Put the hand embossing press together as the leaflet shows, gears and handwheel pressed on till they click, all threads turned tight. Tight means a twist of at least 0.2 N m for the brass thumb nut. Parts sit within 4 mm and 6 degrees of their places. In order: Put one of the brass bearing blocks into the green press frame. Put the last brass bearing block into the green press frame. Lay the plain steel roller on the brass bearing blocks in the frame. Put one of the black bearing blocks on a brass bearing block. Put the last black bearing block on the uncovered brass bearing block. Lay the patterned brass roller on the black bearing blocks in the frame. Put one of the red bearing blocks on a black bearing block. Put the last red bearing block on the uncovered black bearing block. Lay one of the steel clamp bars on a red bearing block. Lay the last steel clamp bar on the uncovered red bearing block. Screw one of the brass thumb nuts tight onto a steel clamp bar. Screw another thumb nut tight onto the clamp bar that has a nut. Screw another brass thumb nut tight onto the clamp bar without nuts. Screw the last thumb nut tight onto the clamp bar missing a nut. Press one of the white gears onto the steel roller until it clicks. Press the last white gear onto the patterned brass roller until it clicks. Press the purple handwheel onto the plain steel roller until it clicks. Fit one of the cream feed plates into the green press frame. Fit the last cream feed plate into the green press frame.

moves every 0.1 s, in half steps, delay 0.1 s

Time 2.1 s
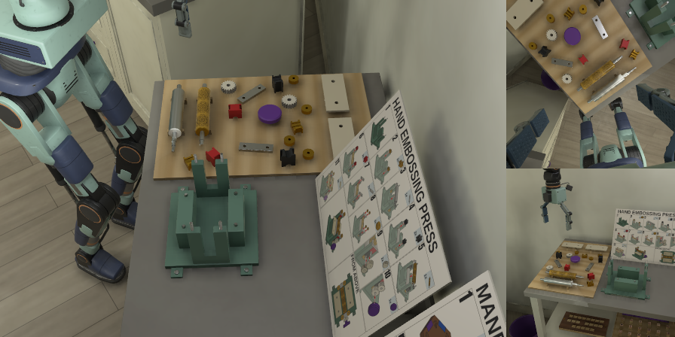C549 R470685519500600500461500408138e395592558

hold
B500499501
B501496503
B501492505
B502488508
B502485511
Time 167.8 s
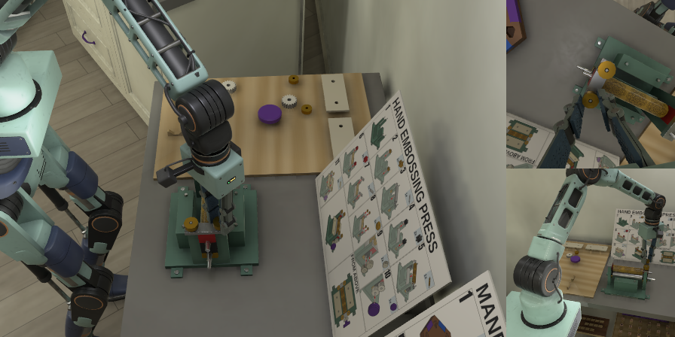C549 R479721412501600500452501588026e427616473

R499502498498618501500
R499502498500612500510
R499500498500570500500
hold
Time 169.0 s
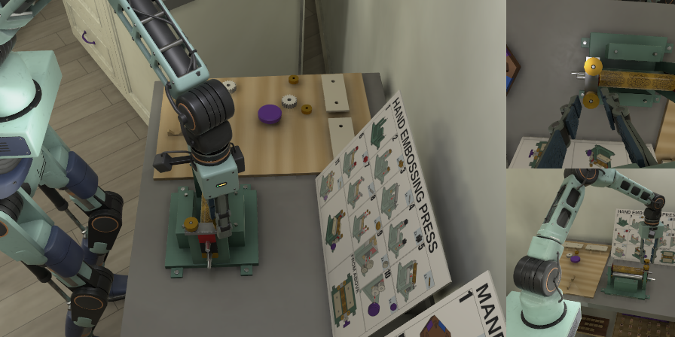C549 R479722411500600499447501585036e426615472

R500500500500384500500
R500500500500382500500
R500500500501384502500
R500500500501384502500
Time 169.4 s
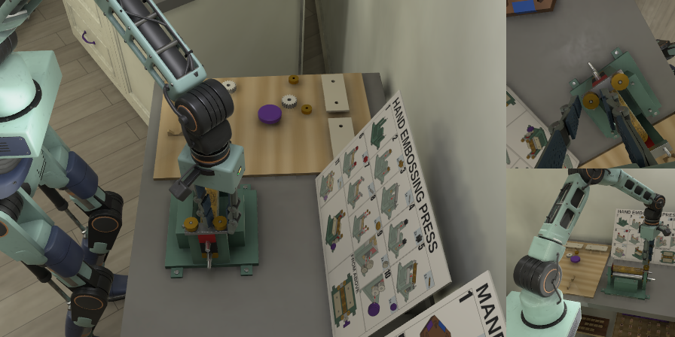C549 R479722411501600499401501513036e422613466

R500500500500384500500
R500500500500382500500
R498500501500384500500
R500500500500382500500
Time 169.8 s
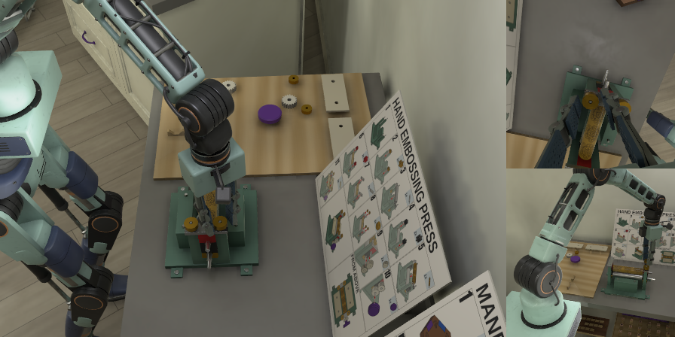C549 R479722411500600499427500431036e418612460

R500500500500384500500
R500500500500384500500
R500500500500384500500
R500500500500384500500
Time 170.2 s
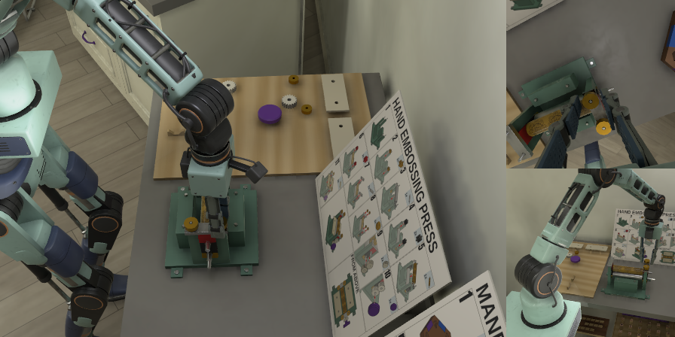C549 R479722411500600499506499400036e414611455

R500500500500382500500
R500500500500384500500
R500500500500384500500
R500500500500392500478
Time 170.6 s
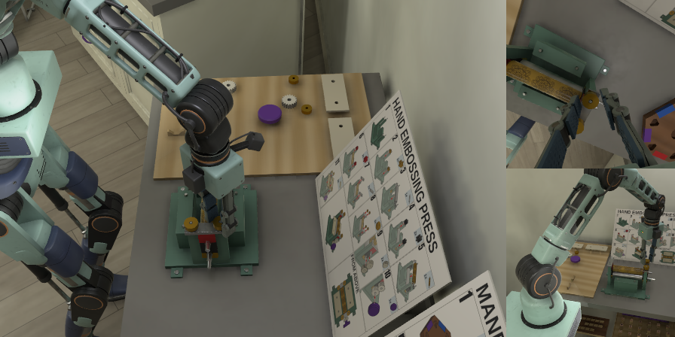C549 R479722411501600499582499442036e410612449

R500500500500432500500
hold
hold
hold
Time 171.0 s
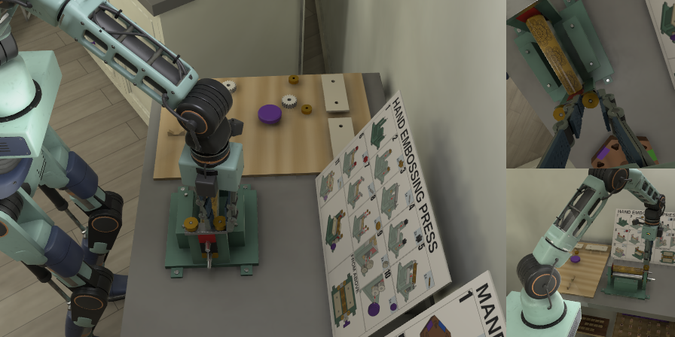C549 R479722411501600499598499480026e409612447

hold
R500500500500500500500
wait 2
R501502502500546500500
R501502502500592500500
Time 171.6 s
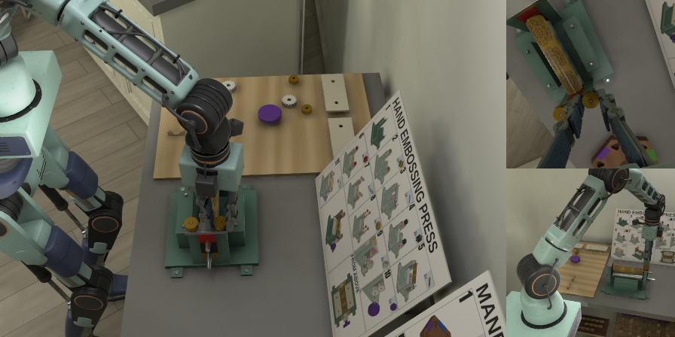C549 R479722411501600499594499467026e410612448

R501502502500610500500
R500502500500610500500
R500502500500612500500
R500502500500610500500
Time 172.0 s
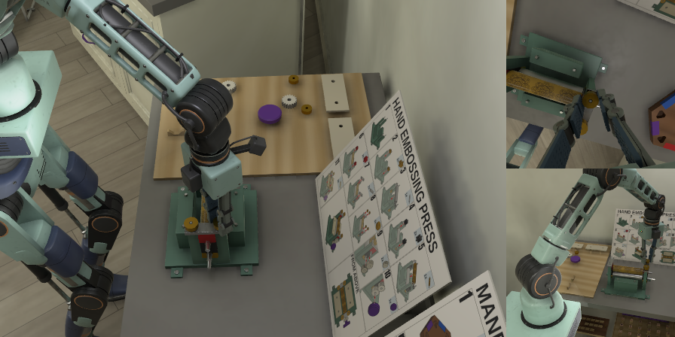C549 R479722411501600499539499408026e413611454

R500502500500610500500
R502502499500610500500
R502502499500610500500
R502502499500610500500
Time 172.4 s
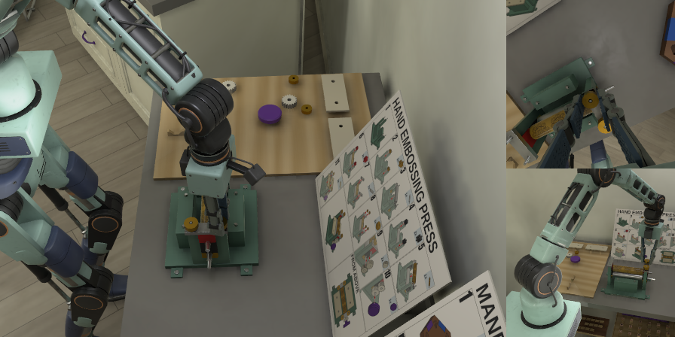C549 R479722411500600499458500409026e417612459

R502502499500610500500
R502502499500612500500
R502502499500614500500
R500502500500614500500
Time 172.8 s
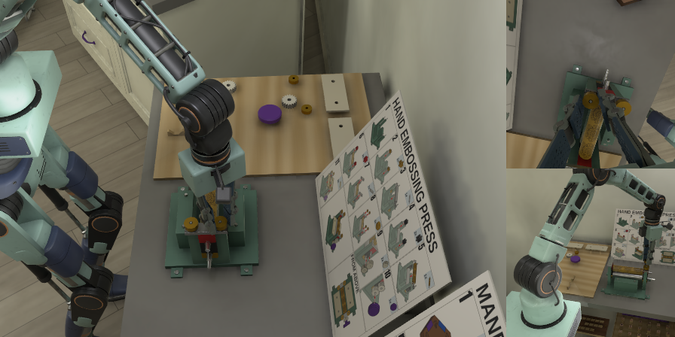C549 R479722411500600500405500470026e420613464

R500500500500610500500
R500500500500612500500
R500500500500612500500
R500500500500610500500
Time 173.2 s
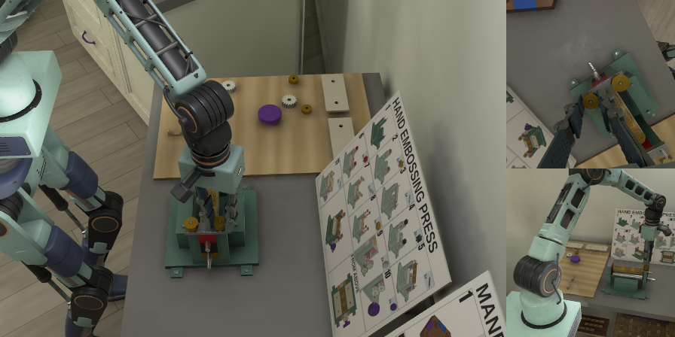C549 R479722411501600500413501550025e424614469

R500500500500612500500
R500500500498604501500
R500500500498566501500
R502500499499526498500
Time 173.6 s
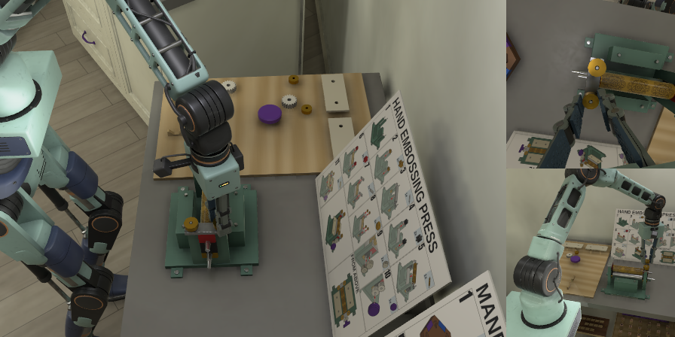C549 R479722412500600499465501594026e428616474

hold
hold
R500500500500544500500
R500500500500582500500
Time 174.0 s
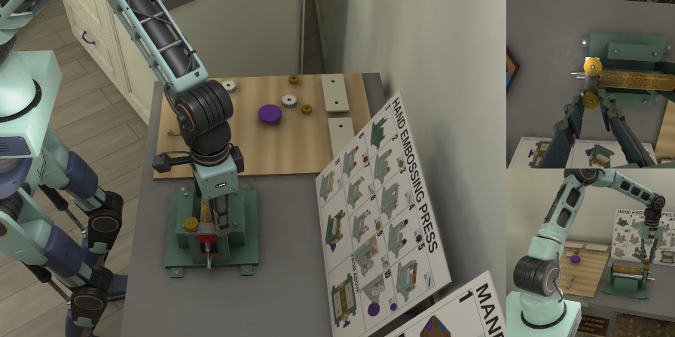C549 R479722412501600499480501598026e428617475

R502500499500560500500
hold
R499502498500506500500
hold
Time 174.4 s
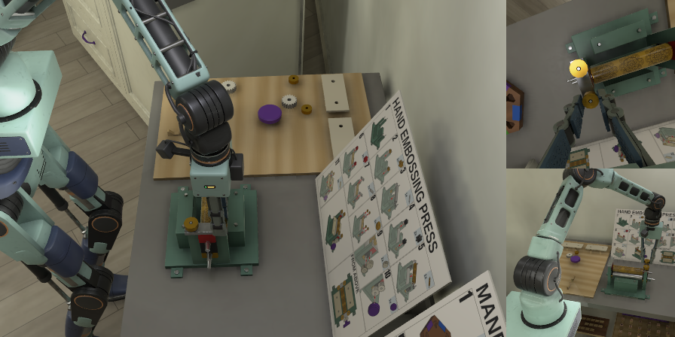C549 R479722412501600500506500600025e429618476

R500502500498502501510
R500502500498502501508
R500500500
hold
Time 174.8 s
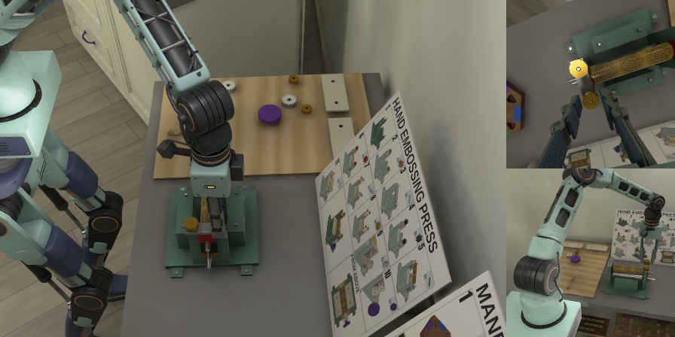C549 R479722411500600499507501600034e430618477

R501494502
R502472506500494500500
R509452516500482500504
R521462548500458500500
